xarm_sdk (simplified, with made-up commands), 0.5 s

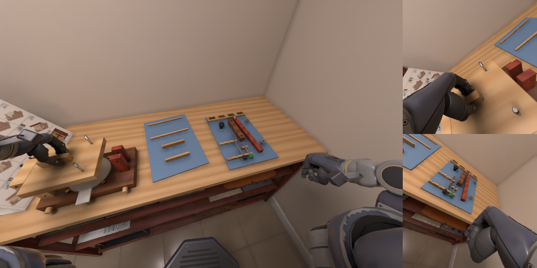R 303 -389 133, -1 0 -100, 100 1 -1, 0, tips 21 44 80, 17 48 124, 6 44 75, -10 40 66, -22 38 59. L 408 445 191, 0 -1 -100, -98 -21 0, 14, tips 16 -32 124, 24 -61 125, 6 -61 126, -10 -43 56, -22 -41 51. Base. Camera 111 -6 572, 70 -6 -71, -9 -100 0
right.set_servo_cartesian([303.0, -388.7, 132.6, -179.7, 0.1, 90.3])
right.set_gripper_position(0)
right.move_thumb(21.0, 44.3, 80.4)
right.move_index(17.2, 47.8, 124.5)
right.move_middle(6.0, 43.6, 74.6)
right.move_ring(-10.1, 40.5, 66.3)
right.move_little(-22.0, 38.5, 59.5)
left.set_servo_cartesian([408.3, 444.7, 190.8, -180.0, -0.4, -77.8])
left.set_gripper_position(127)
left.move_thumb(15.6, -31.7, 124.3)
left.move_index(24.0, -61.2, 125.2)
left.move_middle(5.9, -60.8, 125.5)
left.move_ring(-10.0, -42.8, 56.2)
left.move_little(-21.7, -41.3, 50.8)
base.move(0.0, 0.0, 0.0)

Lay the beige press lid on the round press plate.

right.set_servo_cartesian([303.9, -389.1, 132.7, -179.6, 0.1, 90.3])
right.move_thumb(21.0, 43.8, 80.5)
right.move_index(16.9, 47.5, 124.8)
right.move_middle(5.8, 43.9, 73.8)
right.move_ring(-10.2, 39.9, 66.8)
right.move_little(-22.0, 38.5, 59.4)
left.set_servo_cartesian([436.2, 455.3, 143.3, -179.9, 0.0, -78.4])
left.set_gripper_position(4)
left.move_thumb(17.2, -56.6, 114.5)
left.move_index(21.5, -49.5, 120.2)
left.move_middle(5.2, -48.2, 119.7)
left.move_ring(-10.1, -43.1, 56.1)
left.move_little(-21.4, -41.3, 50.7)
base.move(-0.2, 0.2, 0.0)
